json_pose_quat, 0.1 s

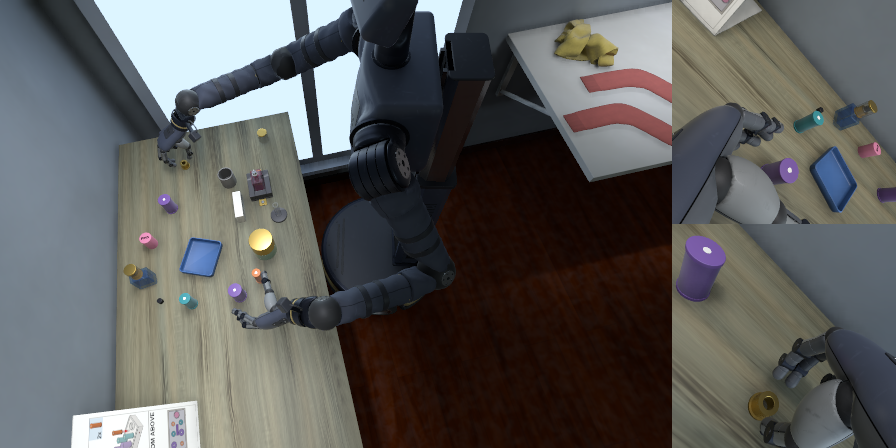R 688 -54 43, 0 0 -100, 90 44 0, 37, tips 15 21 124, 24 73 125, 7 73 125, -10 40 66, -21 39 59. L 373 416 147, 64 -70 -32, -58 -71 40, 96, tips 15 12 123, 21 -106 124, 4 -106 125, -13 -107 122, -28 -104 102. Base. Camera 120 673 1107, 5 -43 -90, -100 -4 -3
{"right": {"position": [0.688, -0.054, 0.043], "rotation": [0.000, 0.528, 0.849, 0.000], "gripper": 0.037, "thumb": [0.015, 0.021, 0.124], "index": [0.024, 0.073, 0.125], "middle": [0.007, 0.073, 0.125], "ring": [-0.010, 0.040, 0.066], "little": [-0.021, 0.039, 0.059]}, "left": {"position": [0.373, 0.416, 0.147], "rotation": [0.345, 0.796, -0.162, 0.470], "gripper": 0.096, "thumb": [0.015, 0.012, 0.123], "index": [0.021, -0.106, 0.124], "middle": [0.004, -0.106, 0.125], "ring": [-0.013, -0.107, 0.122], "little": [-0.028, -0.104, 0.102]}, "base": [0.000, 0.000, 0.000]}

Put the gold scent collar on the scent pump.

{"right": {"position": [0.688, -0.054, 0.027], "gripper": 0.035, "thumb": [0.015, 0.023, 0.124], "index": [0.024, 0.071, 0.125], "middle": [0.007, 0.071, 0.125], "little": [-0.021, 0.040, 0.059]}, "left": {"position": [0.373, 0.417, 0.147]}}
